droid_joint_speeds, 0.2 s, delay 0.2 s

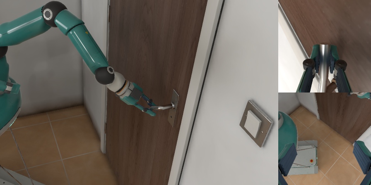R joints 4 9 82 31 91 88, 432 -162 1231, 1 78 -63, 100 -3 -2, 96. L joints -4 49 82 -103 30 59, 748 236 955, 76 25 -60, 15 83 53, 14. Torso joints 532. Camera 998 -710 1779, -25 75 -61, 92 37 8

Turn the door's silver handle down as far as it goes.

[-0.01, 0.00, 0.00, 0.00, -0.01, 0.01, 0.00, -0.23, -0.34, 0.56, 0.24, 0.23, -0.45, 1.00, 0.000]
